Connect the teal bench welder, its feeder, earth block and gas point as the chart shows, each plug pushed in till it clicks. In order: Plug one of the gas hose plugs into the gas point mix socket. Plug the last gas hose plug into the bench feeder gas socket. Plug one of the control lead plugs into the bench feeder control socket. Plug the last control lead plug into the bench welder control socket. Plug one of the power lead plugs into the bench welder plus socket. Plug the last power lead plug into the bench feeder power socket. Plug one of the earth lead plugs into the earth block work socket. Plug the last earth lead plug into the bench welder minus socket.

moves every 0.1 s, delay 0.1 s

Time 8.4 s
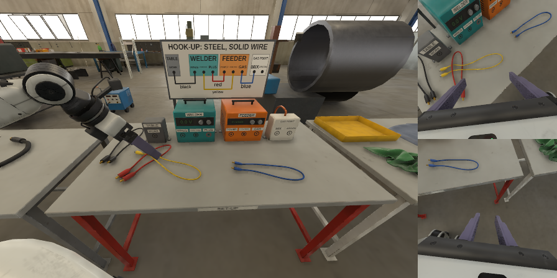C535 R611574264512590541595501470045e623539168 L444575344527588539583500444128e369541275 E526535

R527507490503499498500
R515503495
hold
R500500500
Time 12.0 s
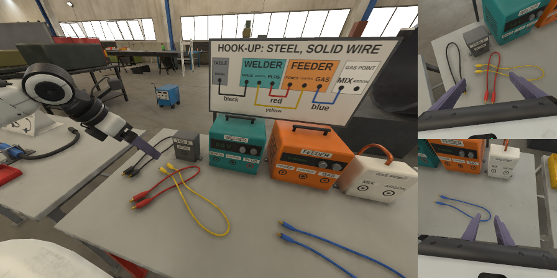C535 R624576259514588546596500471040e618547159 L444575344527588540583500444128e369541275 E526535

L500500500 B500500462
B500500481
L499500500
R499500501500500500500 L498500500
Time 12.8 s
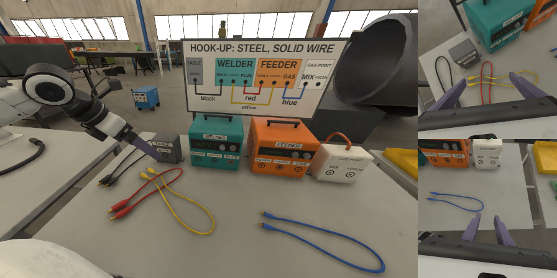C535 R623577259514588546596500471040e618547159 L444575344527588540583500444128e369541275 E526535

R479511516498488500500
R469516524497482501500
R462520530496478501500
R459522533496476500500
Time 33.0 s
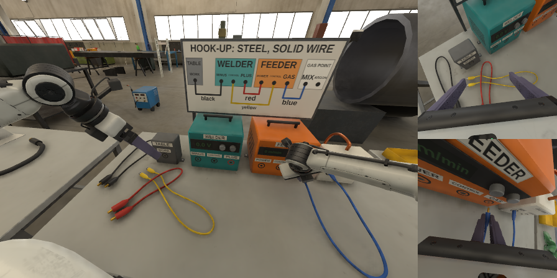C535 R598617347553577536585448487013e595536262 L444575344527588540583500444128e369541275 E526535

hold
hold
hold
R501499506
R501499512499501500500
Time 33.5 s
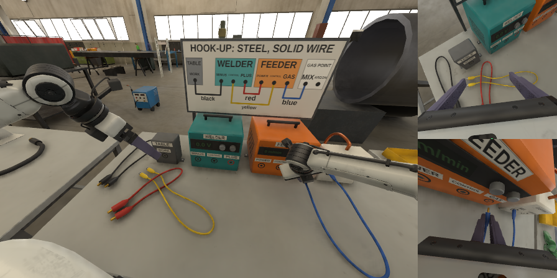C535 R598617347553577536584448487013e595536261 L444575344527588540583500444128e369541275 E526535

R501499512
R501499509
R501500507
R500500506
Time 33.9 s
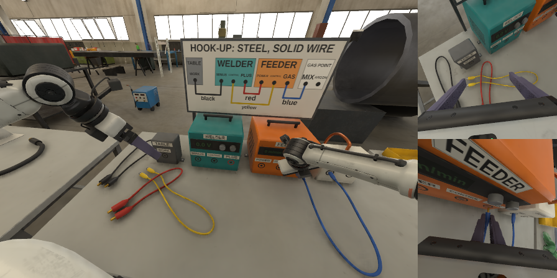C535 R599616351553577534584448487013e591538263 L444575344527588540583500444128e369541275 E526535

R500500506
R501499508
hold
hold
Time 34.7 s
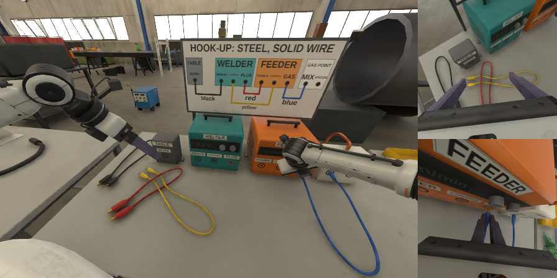C535 R598616351553577535584448487013e592538263 L444575344527588540583500444128e369541274 E526535

R499500489
Re500497500
hold
R500500500
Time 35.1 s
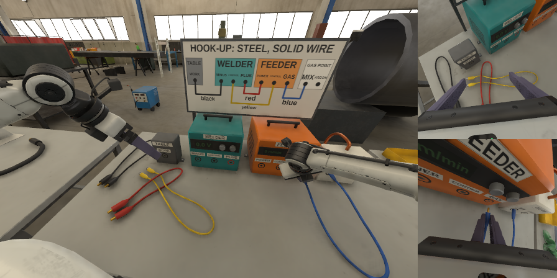C535 R598616346553577535584448487013e595537261 L444575344527588540583500444128e369541275 E526535

hold
hold
R502500506
R504500511
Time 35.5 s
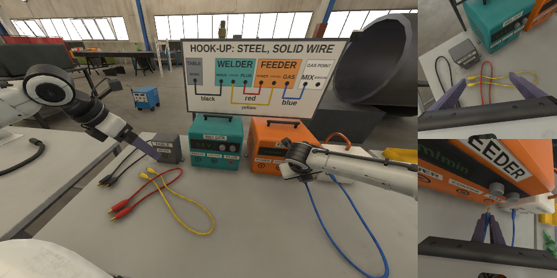C535 R598617347553577535584448487013e595537261 L444575344527588540583500444128e369541275 E526535

R503501511
R502501509
R501500507
R501499506
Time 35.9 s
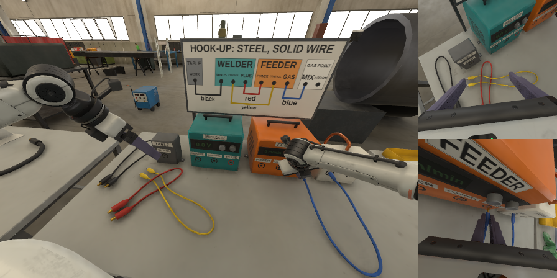C535 R599617351553577534584448487013e592539263 L444575344527588540583500444128e369541274 E526535

R500499506
R501499508
hold
R501500508
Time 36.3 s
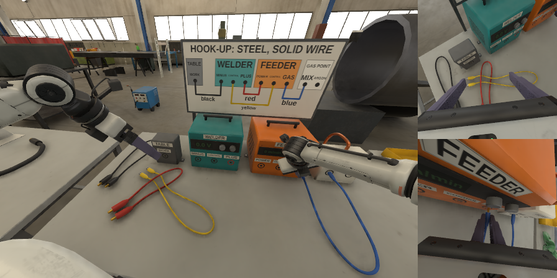C534 R599617353553578533584448487013e590540265 L444575344527588540583500444128e369541275 E526535

hold
hold
R500500500
R499500493
R498500486e511492493
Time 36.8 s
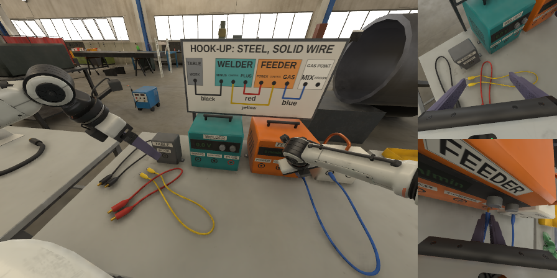C535 R599617351553577534584448487013e591539264 L444576344527588540583500444128e369541274 E526535

R498499484e508490494
R498500489e505494496
R500500496e501500500
hold
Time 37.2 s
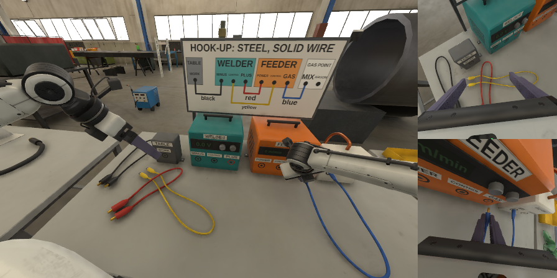C535 R598616346553577535584448487013e595536261 L444575344527588540583500444128e369541275 E526535

hold
hold
R499501506
R499501512499500500500
R499501512
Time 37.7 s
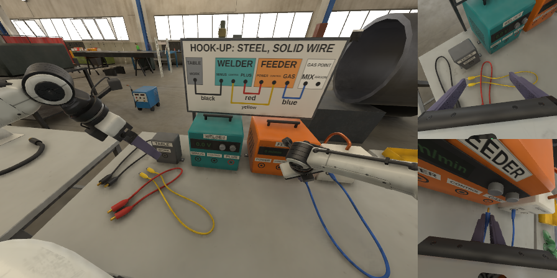C535 R598616348553577535584448487013e594536262 L444575344527588540583500444128e369541275 E526535

R500500510
R501500507
R501500506
R501500506
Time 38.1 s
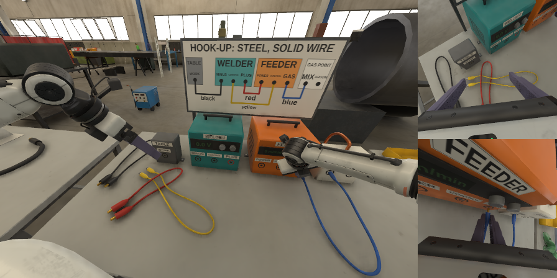C535 R598617352553578534584448487013e590538264 L444575344527588540583500444128e369541275 E526535

R501500506
R500499505
hold
hold
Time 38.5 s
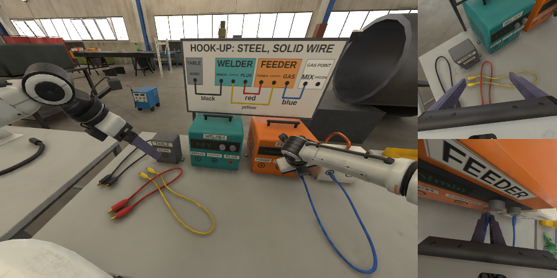C535 R599617354553578533584448487013e589540265 L444575344527588540583500444128e369541275 E526535

R501499506
R501499509
R501499510
R502499512
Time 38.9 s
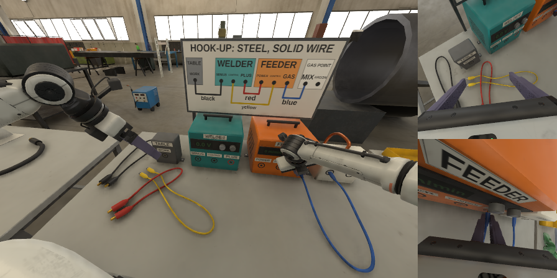C534 R599617355553578532584448487013e588540266 L444575344527588540583500444128e369541275 E526535

R502499514
R503500516
hold
R502500512504498499500
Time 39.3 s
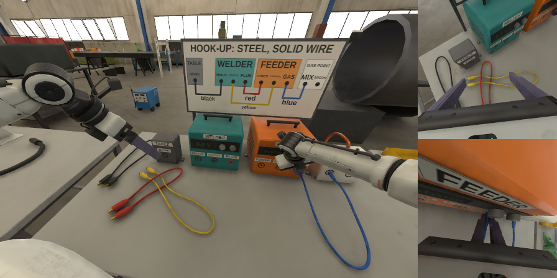C534 R599617357553579530584448487013e585542268 L444575344527588540583500444128e369541275 E526535

hold
hold
R502500508
R501500504
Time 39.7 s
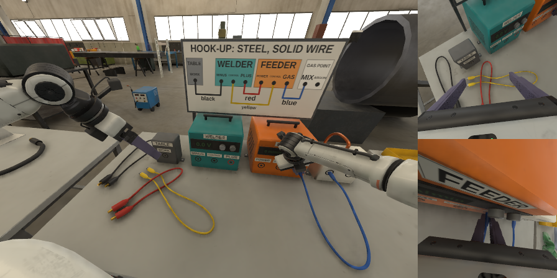C534 R599617356554578531584447487013e584542268 L444575344527588540583500444128e369541275 E526535

R500499500
R499499497
R499499497
hold
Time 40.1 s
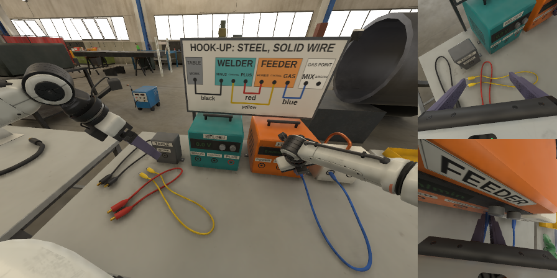C535 R599617355553577534584448487013e587540265 L444575344527588539583500444128e369541274 E526535

hold
R499499497500500500516 L495511499497499502486
R499497496 L489523499493498505462
R499489491e507489496 L484533498490498507500
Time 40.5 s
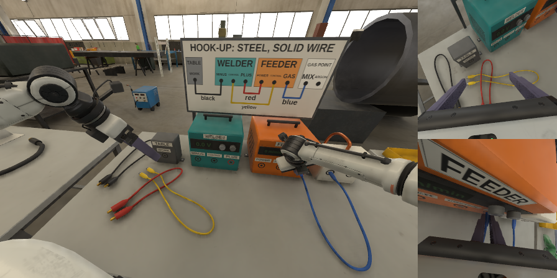C535 R599617355553577535584448487013e588540265 L442579344524590537583500445128e369541275 E526535

R498479486500501500500e511479492 L481539497488497508460
R491477482498503502500 L480542498487496508460
R480482478497505504500 L479543499487497508460
R466491476496508506500 L480542499487497508460
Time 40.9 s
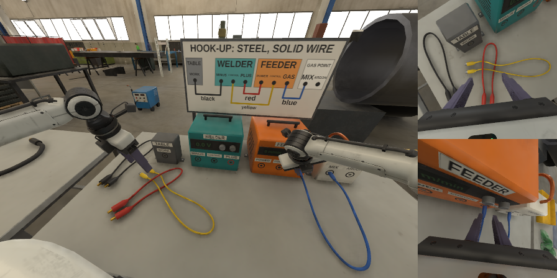C535 R596609349553579532585449486029e591534263 L434596343512597520586500449075e370540279 E526535

R456500474494511508500 L481539498487497508466
R452504475494512508500 L484532498489497507500
R451505475495512509500e482500510 L489522499493498505500
R451505475496512509500 L494511499497499502500
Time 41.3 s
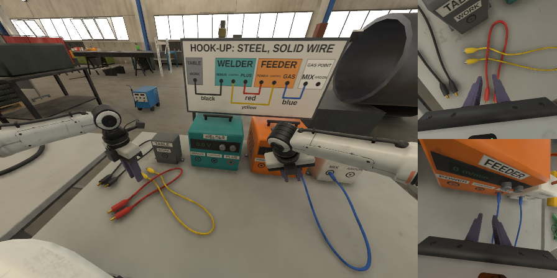C535 R577608337547586518587458475029e588532265 L426612342501600501588500452030e374541286 E526535

R451504476496512509500
R451505476497512510500
R452505476498513510500
R452504476498513510500e489504505
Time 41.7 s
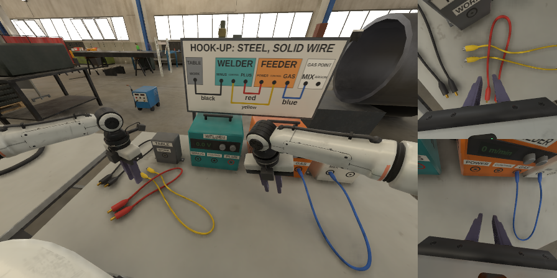C535 R555610327536593507586469460029e582533268 L425614342500600500588500453030e374541287 E526535

R451504477498512510500e488503505
R451504477499512510500
R451504477500513510500
R451503478500513511500
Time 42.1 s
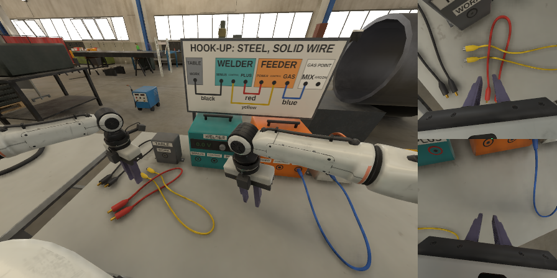C535 R536612318525597500582479446029e577535270 L425614342500600500588500453030e374541287 E526535

R451503479501513511500
R452503479501513510500e491506503
R454503480501513509500e490505503
R462502484502510508500e493506502
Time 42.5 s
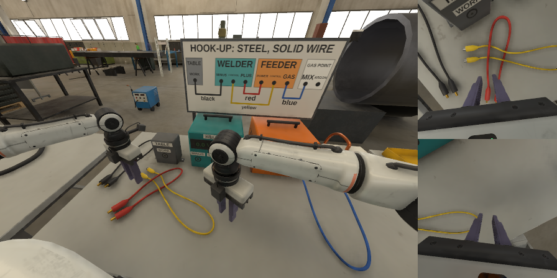C535 R511614307507600498570494429029e573539272 L425614342500600500588500453030e374541287 E526535

R473501488502507506500e496504501
R486501494501504503500
hold
R500500500
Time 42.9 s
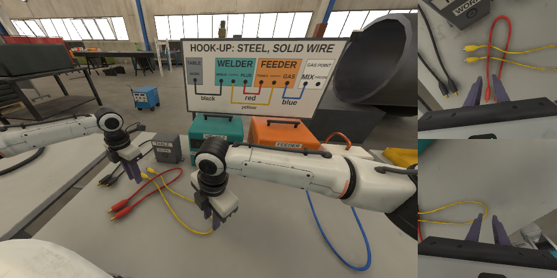C535 R501614302500600500563500422029e570540273 L425614342500600500588500453030e374541287 E526535

hold
R501502500 L500502500
R500513501 L500513500
R500524501 L501524500
R500530501 L501530499
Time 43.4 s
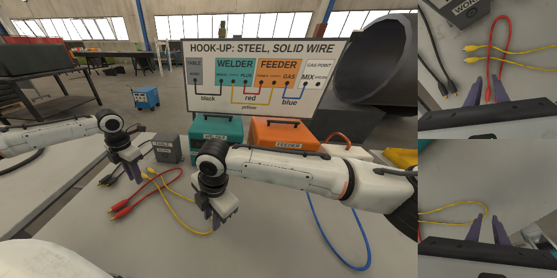C535 R501616303500600500563500422029e570542273 L425616343500600500588500453030e374541287 E526535

R500532501 L500531499
R499526500 L500525499
R500517500 L500517500
R500509500 L500509500
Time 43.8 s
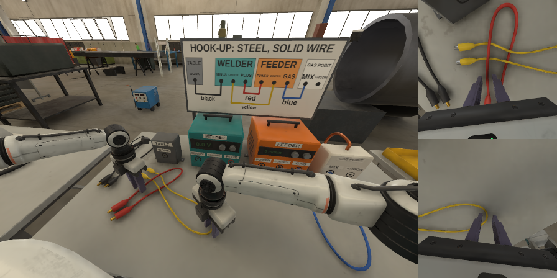C535 R501629303500600500563500422029e568549272 L426629342500600500588500453030e376543289 E526535

R500502500
hold
R500499500500500500471 L500499500500500500470
R500500500
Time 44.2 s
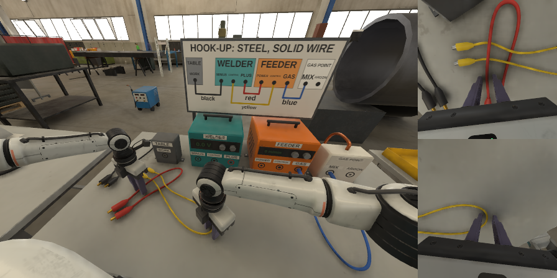C535 R501631303500600500563500422029e568550272 L426631342500600500588500453030e376543289 E526535

hold
hold
hold
hold
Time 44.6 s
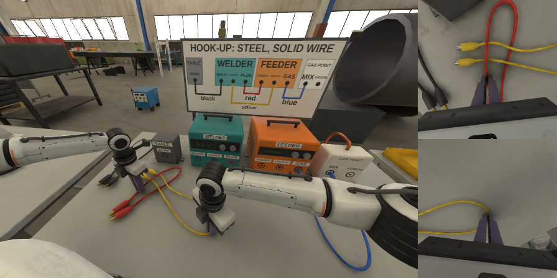C535 R501631303500600500563500422005e568550272 L426631342500600500588500453007e376543289 E526535

hold
hold
L500492500
R502500499 L500484500
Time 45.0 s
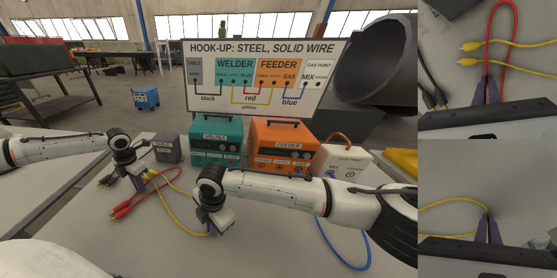C535 R501631303500600500563500422005e568550272 L426631342500600500588500453007e376543289 E526535

R512499495500499500500e513496497 L500482500
R525498490500498500500e527493493 L500484500
R534497487500497500500e535494489 L501490500
R538497485499497500500e537495486
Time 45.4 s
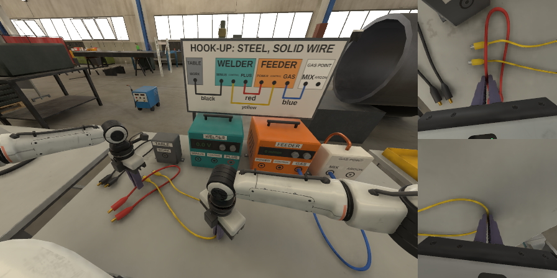C535 R509631300500600501565501424005e574549271 L426624342500600500588500453007e375542288 E526535

R540498485499497500500e536495484 L500499500
R542499487499497500500e537493481
R542499488499497499500e535494479
R542499489499496499500e533496477
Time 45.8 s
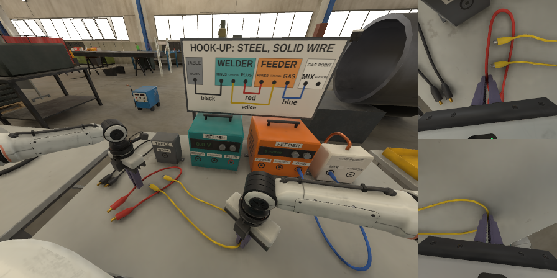C535 R527630294499600500568501427005e592546263 L426623342500600500588500453007e375542288 E526535

R542500489499496499500e532495475
R542501490499497499500
R542501490500497499500
R542501490500497499500
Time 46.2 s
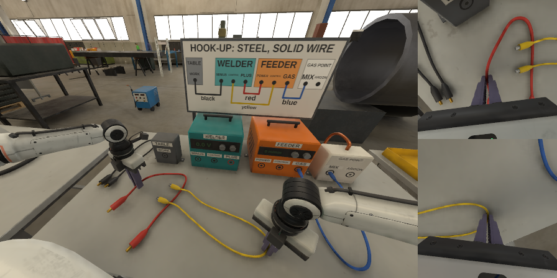C535 R545630289500600500572500431006e606545252 L426623342500600500588500452007e375542288 E526535

R542501490499497499500
R541502491499497499500 L500501501
R535502493500497499500e517495474 L500508501
R528502495500498500500e513495478 L500514500
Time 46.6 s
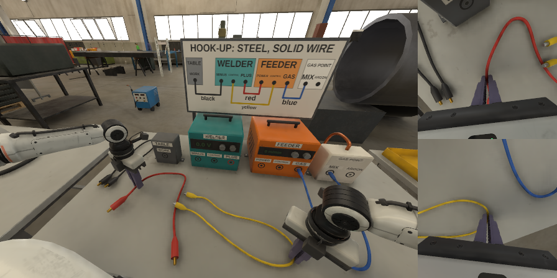C535 R562630285500600500575500434005e617544238 L426623342500600500588500453007e375542288 E526535

R515501497 L500516500
L500515500
L500509500
R500500501
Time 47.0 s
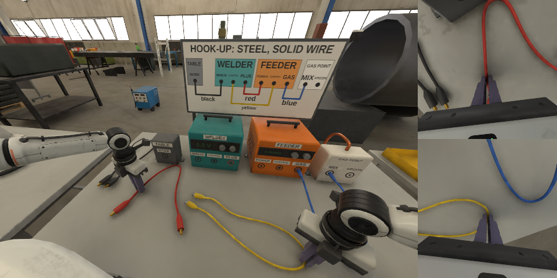C535 R569632284500600500577500436005e620543233 L426631342500600500588500453007e376543289 E526535

hold
R500500500
R500500500500499500525 L500500500500500500523
hold
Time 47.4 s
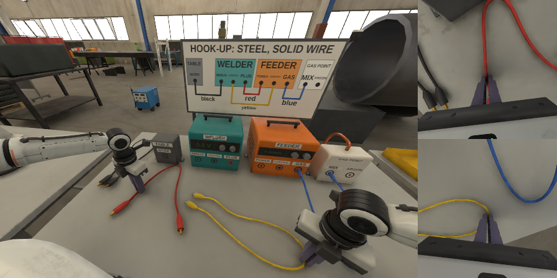C535 R569632284500600500577500436005e620543233 L426631342500600500588500453007e376543289 E526535

hold
hold
hold
hold
